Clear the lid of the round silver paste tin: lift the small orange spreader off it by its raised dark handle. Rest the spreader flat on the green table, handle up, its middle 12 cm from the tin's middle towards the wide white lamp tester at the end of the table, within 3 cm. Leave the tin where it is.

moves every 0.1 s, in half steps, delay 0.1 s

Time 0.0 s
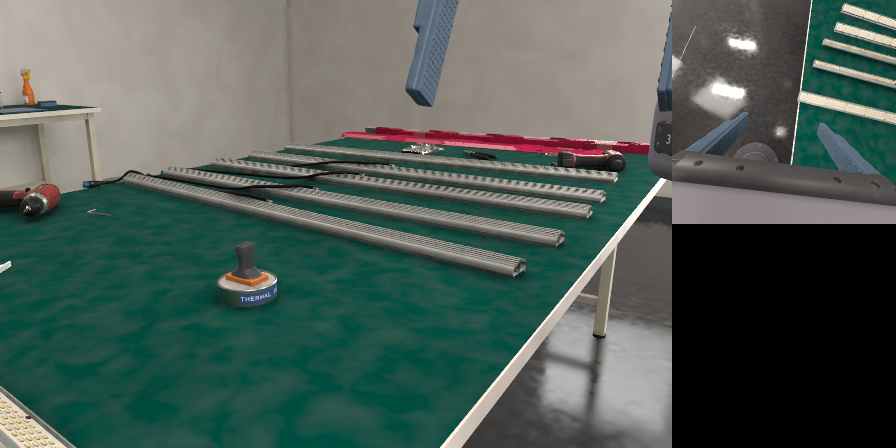C515 R528503334475587458417502555128e612404377

hold
R497502506498506498500
R490506517496514498500
R484512528495522495500
R479516536493528493500
R477516539493532493500
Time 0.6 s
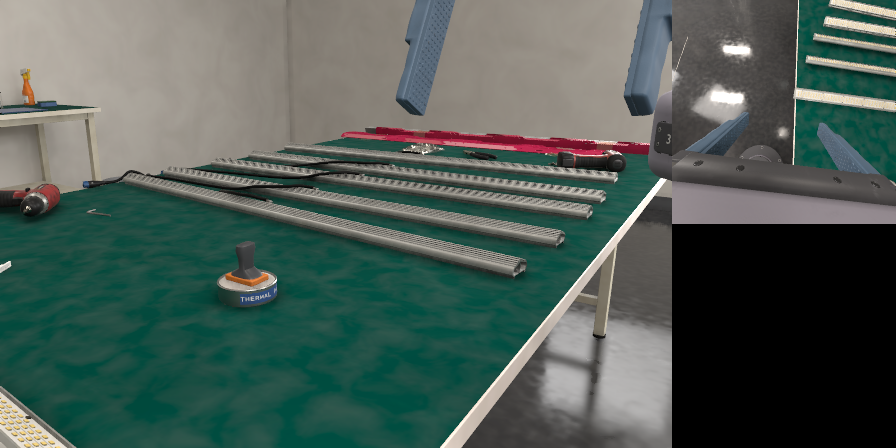C515 R525505340472587459426508567128e610404375

R474516543493534493500
R476518543491534493500
R476518543491534493500
R474518545493532493500
R474518545493532493500
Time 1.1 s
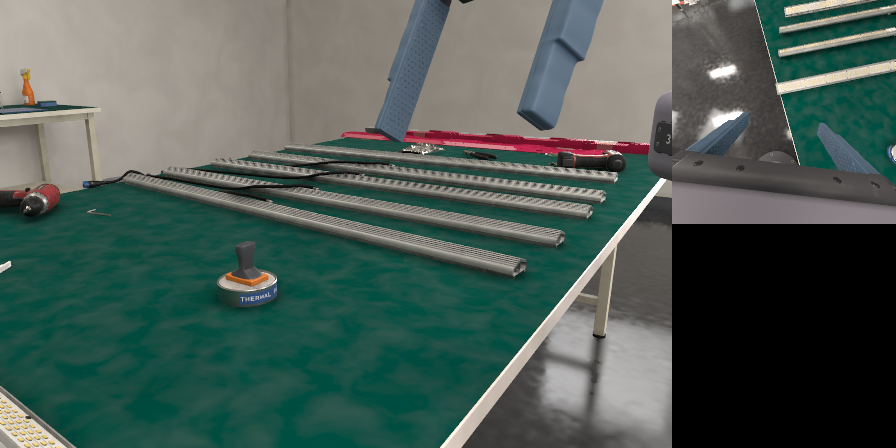C515 R518510352465586462451518585128e604403374

R474518547491534493500
R474518547491534493500
R472518549493534495500
R472520549493534495500
R471520551493534495500
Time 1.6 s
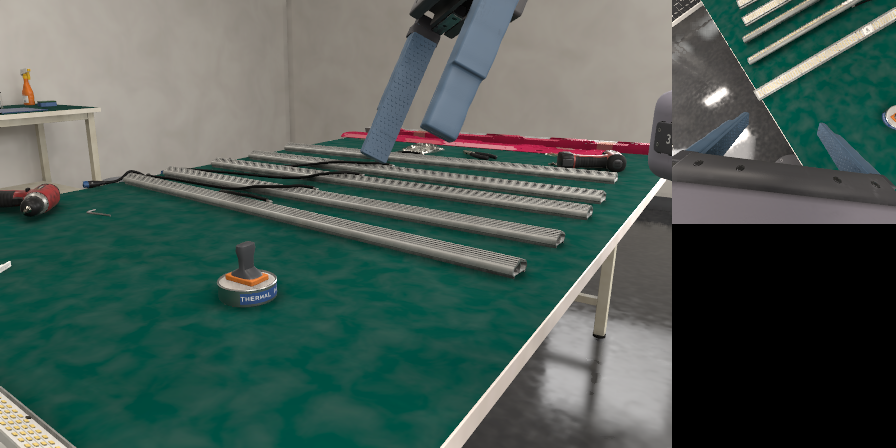C515 R511515365459585466482529594128e595403375

R471520551493532495500
R471520553493534495500
R471522555493534495500
R469522556492534497500
R468522558492534497500
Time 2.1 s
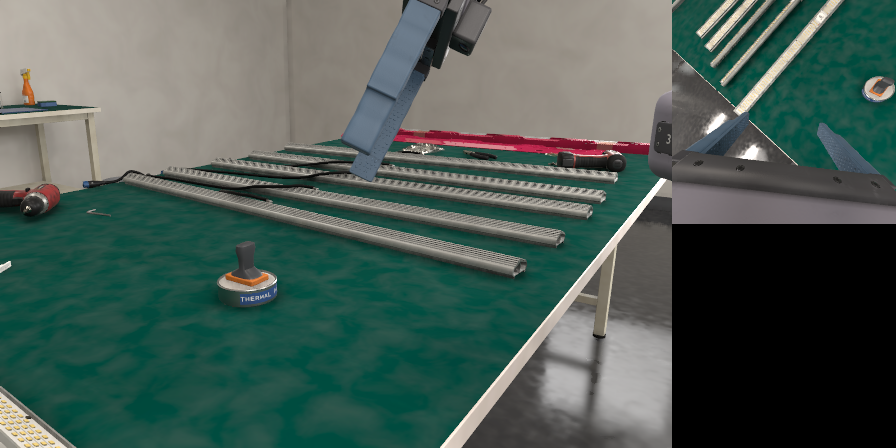C515 R503521379453584473513536592128e585405380

R471522557492532497500
R471520553494530497500
R476516543496524499500
R484512532496518499500
R490506519498510500500
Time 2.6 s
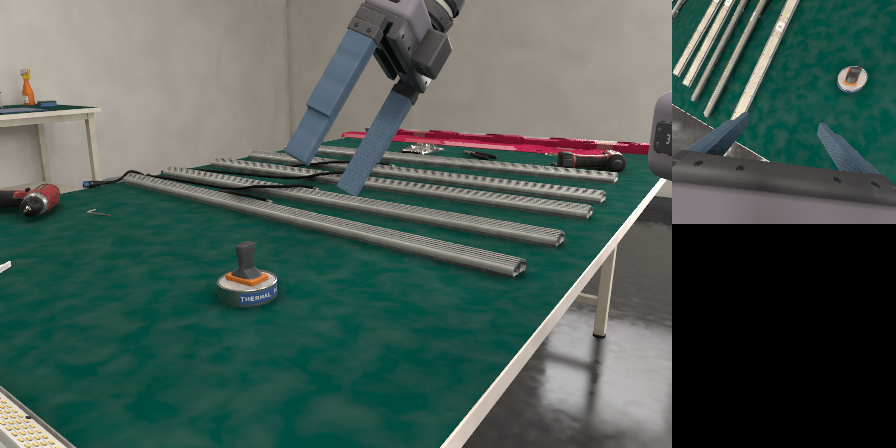C515 R496526392450584480535541584128e577407385

R495502507
hold
hold
hold
R498500502502502500500
R489508521506506501500
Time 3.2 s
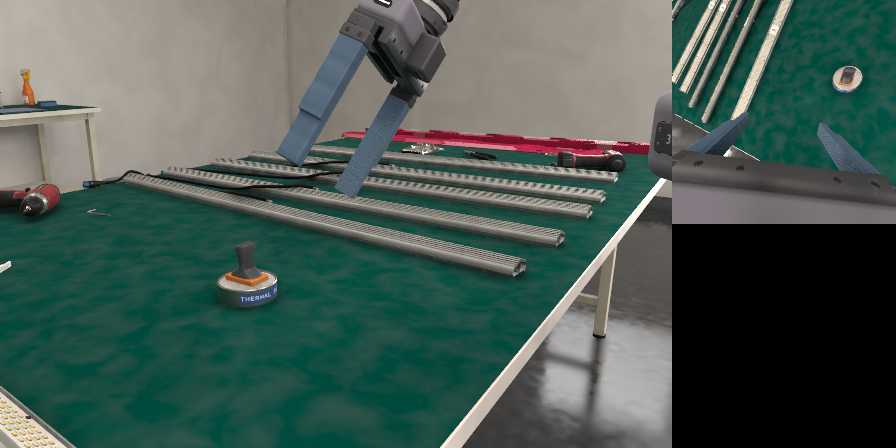C515 R496526393449584481537541583128e576407385

R478516544512510502500
R465526566518514502500
R458530579522516501460
R457536583525518497460
R457538583527518497460
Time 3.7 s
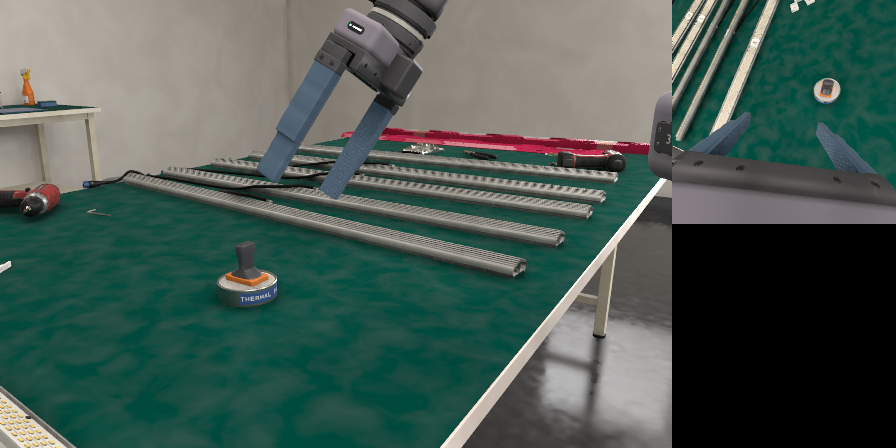C515 R488532408448585499546529584092e567412389

R458540579527516495478
R458542575525514491500
R459542567523514491500
R464540558519514492500
R472530543515510494500
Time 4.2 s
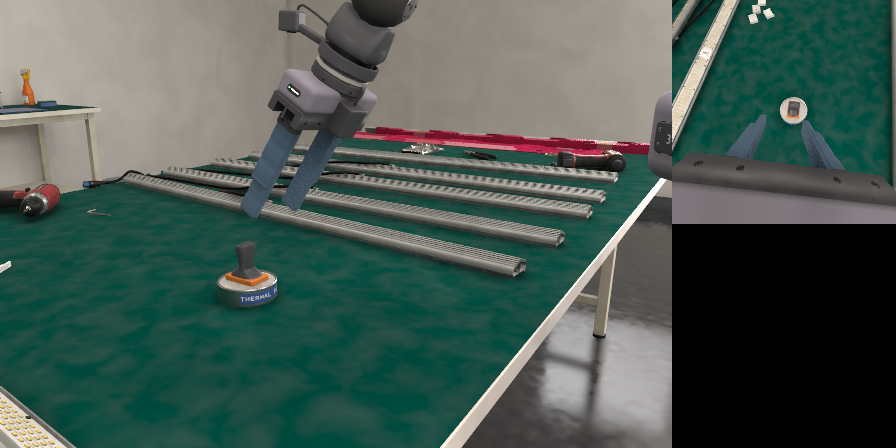C515 R478545428456586525559507581066e551423393

R482520528509506495500
R490510513504502497500
R496502503
hold
hold
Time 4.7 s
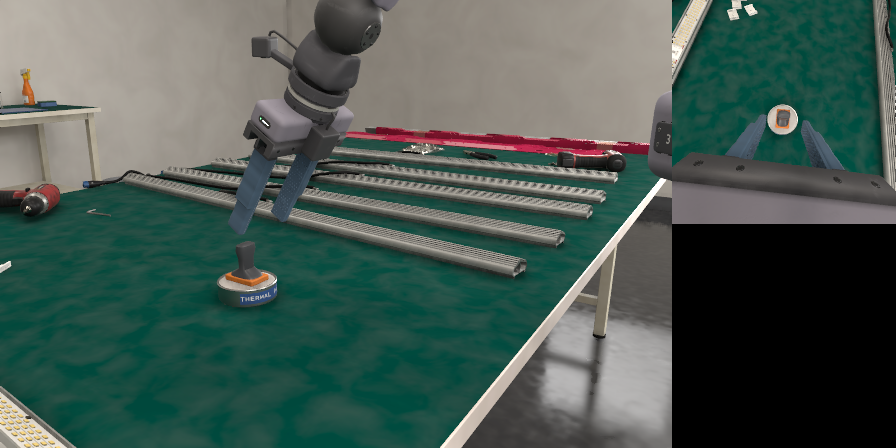C515 R474549433460586531562500579066e548427394

hold
R489522509
R480546516
R475558521
R473556521502500502488
R478542515
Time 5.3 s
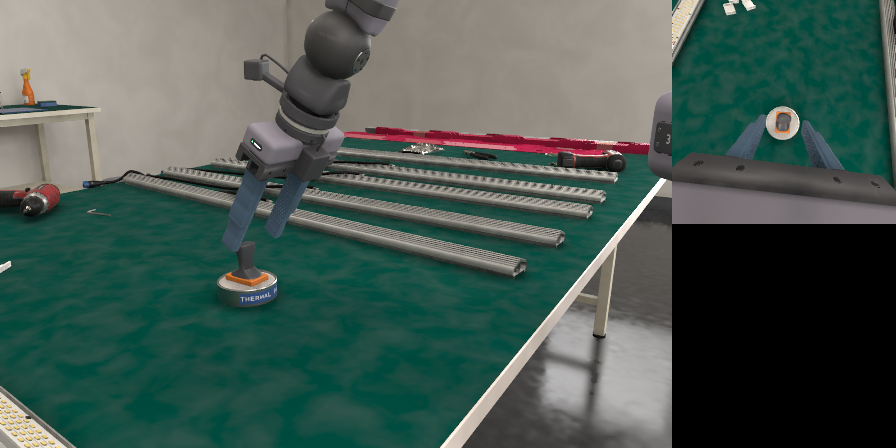C515 R470559436460586531562500579066e541437397

R484528512500500500491
R489516509
R493510505
hold
hold
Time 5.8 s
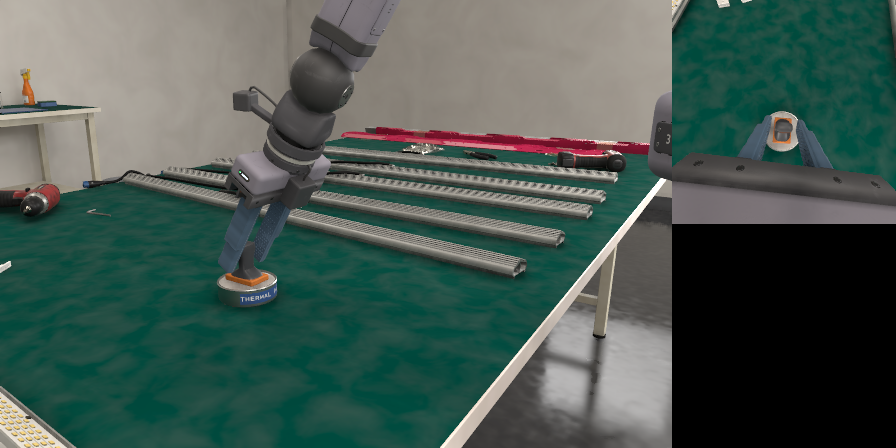C515 R467565438460586532562500579046e538442399

R500500500
R500500500500500500472
hold
hold
hold
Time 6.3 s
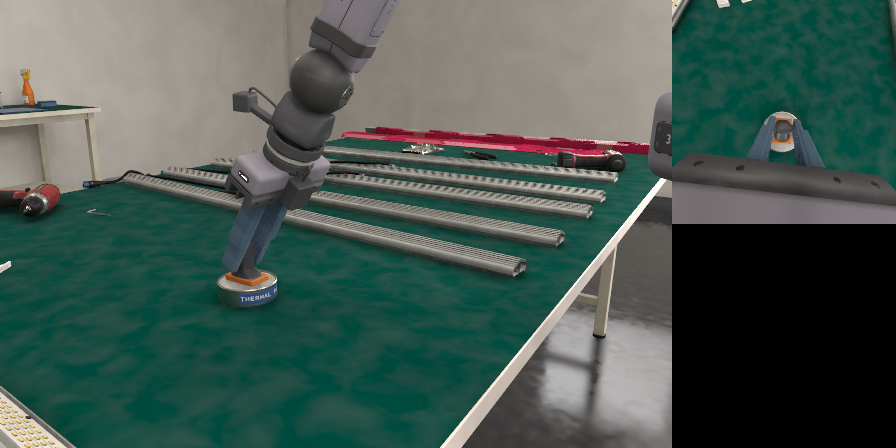C515 R467565438460586532562500579025e538442399

R500498500
R500488500
R500476498
R497468494500500500496
R493468489
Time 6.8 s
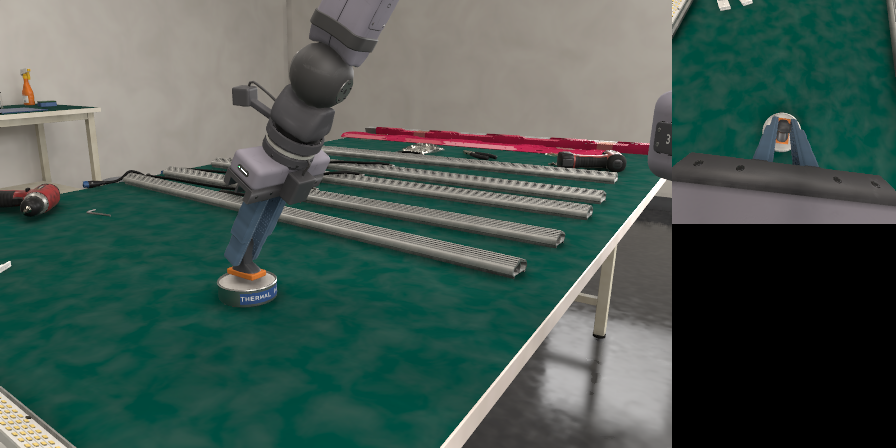C515 R467561438460586532562500579021e540439398

R495480491
R498494498
hold
hold
hold
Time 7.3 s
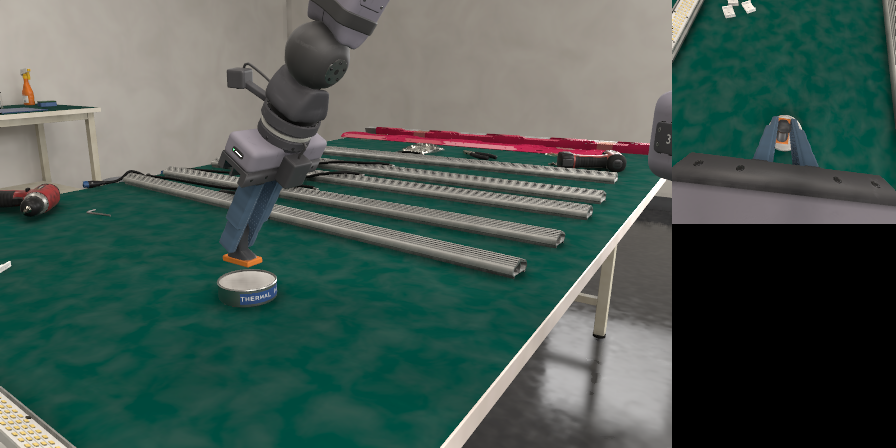C515 R466558437460586532562500579021e540437397

hold
R488500482
R473500462
R459504442
R454510434
R454520432
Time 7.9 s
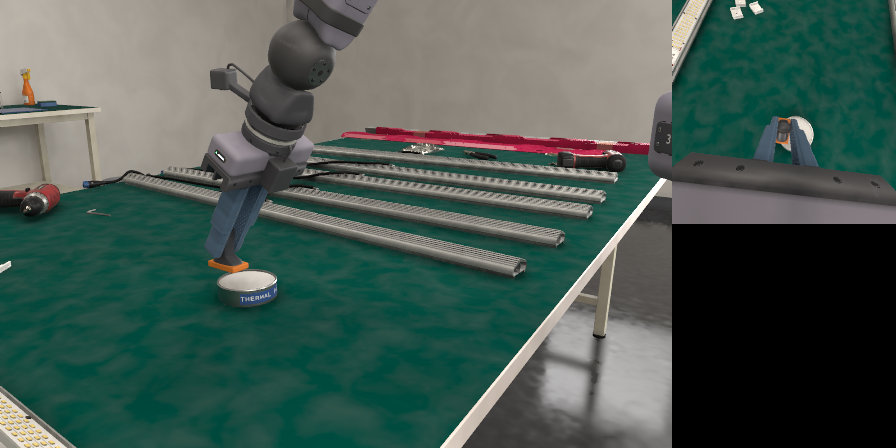C515 R460559428460586532562500579021e536440391

R456528436500500502500
R464538449
R474540466
R484534482
R493526491
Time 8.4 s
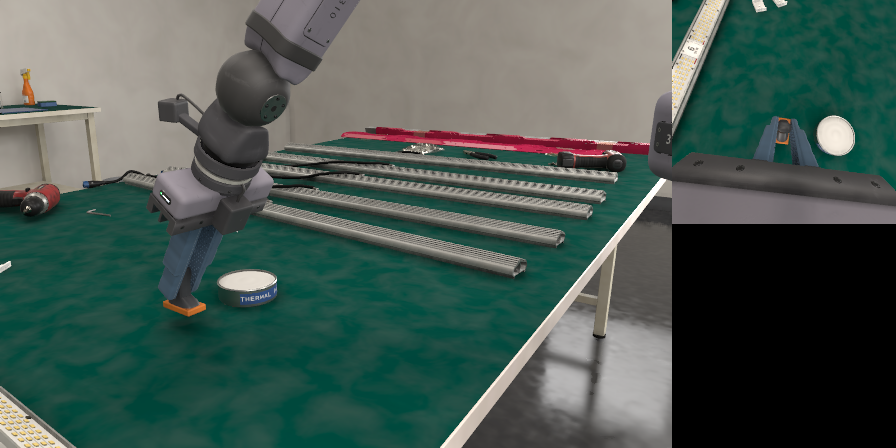C515 R451568415460586532562500579021e530450384

R499518496
R498512498
hold
hold
R500502500500500500535
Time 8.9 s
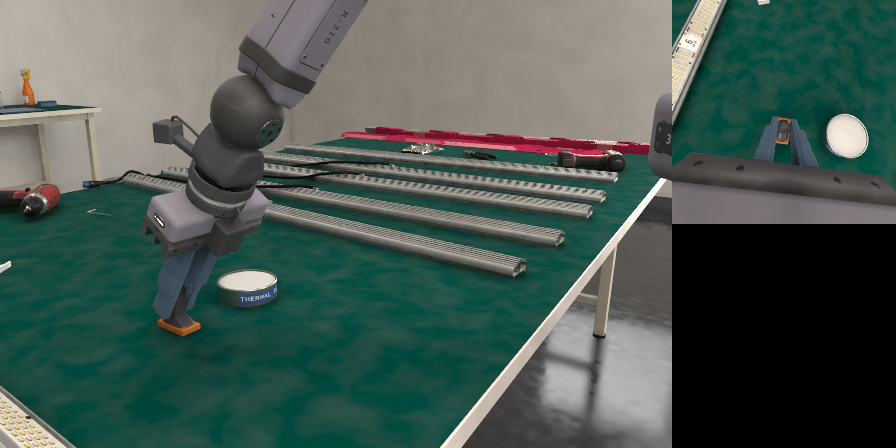C515 R450571414459586532562500579021e529452384

hold
hold
hold
R502496500
R506484497
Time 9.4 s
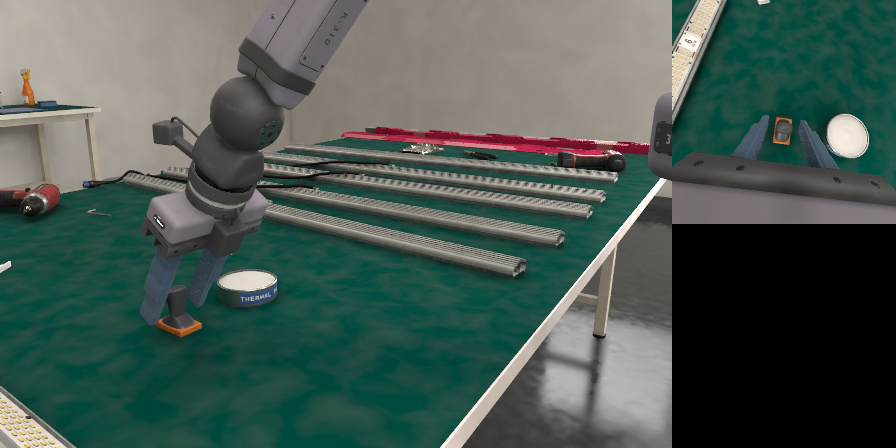C515 R450571414459586532562500579056e529452384

R511466491
R520438482
R529416478
R531412478
R529428481
